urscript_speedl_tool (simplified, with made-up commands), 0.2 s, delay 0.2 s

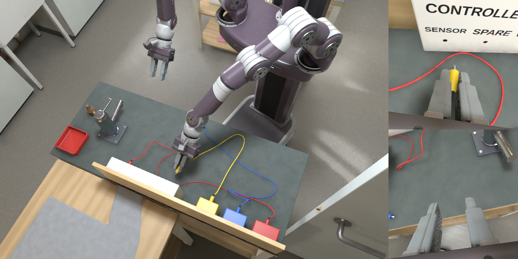R -244 977 741, -29 76 -58, -89 1 45, 34. L -161 1092 383, -38 74 -56, -83 0 56, 12. Base. Camera 1163, -8 89 44, 100 9 0

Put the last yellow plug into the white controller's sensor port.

right: speedl(in_tool([0.000, 0.000, 0.000, 0.00, 0.00, 0.00]), a=5)
right: rq_move(162)
left: speedl(in_tool([0.008, -0.008, 0.027, 0.16, 0.08, -0.11]), a=5)
left: rq_move(255)
set_base([0.000, 0.000, 0.00])
